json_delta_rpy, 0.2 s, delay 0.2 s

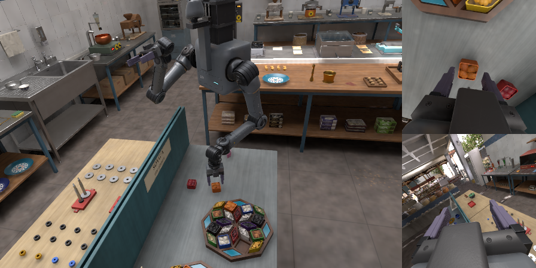R 502 -1 775, 95 30 -8, 27 -93 -26, 94. L 293 268 71, 0 0 -100, 86 -51 0, 65. Base. Camera 954 1166 1143, -46 -70 -55, -80 59 -8

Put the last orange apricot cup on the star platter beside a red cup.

{"left": {"position": {"x": 0.1, "y": -0.1, "z": -1.7}, "rotation": {"roll": 0.2, "pitch": 0.0, "yaw": 0.0}}}
